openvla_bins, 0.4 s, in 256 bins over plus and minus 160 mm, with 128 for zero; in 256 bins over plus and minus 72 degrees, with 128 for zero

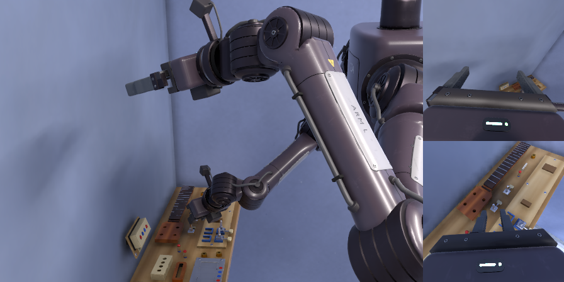R -42 225 1461, -36 49 79, 84 -20 50, 30. L -86 -102 841, -70 10 71, 65 -30 69, 110. Base. Camera 1592, -3 -95 -31

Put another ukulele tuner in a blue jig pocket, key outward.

121 134 142 128 128 129 69 128 128 128 128 128 128 255 128 128 128
